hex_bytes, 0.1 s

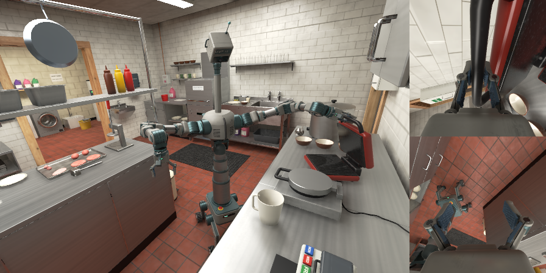R -249 522 841, 0 100 0, -99 0 -13, 96. L 877 358 1088, 92 35 -17, -35 94 7, 20. Base. Camera 716, -2 35 94, 100 7 0

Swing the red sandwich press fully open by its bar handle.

80080080080080080000080279390888D8097F8FF9800800800
